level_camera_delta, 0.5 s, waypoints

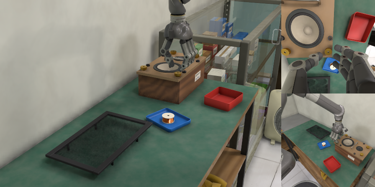R 150 504 1421, 3 100 -1, 85 -3 -53, 33, tips 0 -29 176, 30 27 178, 0 27 178, -30 27 178. Base. Camera 683, 0 41 91, 100 1 0

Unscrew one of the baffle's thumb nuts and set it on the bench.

R501532499499515500501t500500500i500500500m500500500r500500500 B500500500
